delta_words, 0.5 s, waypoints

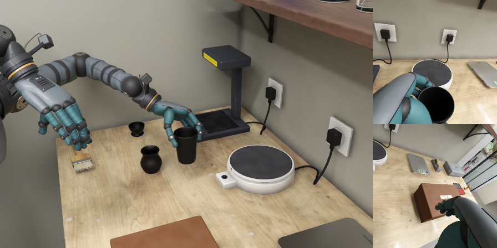R -272 380 698, 0 100 0, 90 0 -43, 96, tips 15 -12 123, 21 106 124, 4 106 125, -13 107 122, -28 104 102. L -19 538 934, 27 72 -64, -92 0 -39, 56, tips 16 -11 124, 21 -81 125, 4 -82 125, -13 -79 121, -27 -77 109. Camera 1561, -2 46 89, 100 4 0

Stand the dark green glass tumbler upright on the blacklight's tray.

R near 1 tipaway 0 L right 59 down 2 away 191 ccw 30 close 14t501476497i500513499m500508499r501503500l500500500
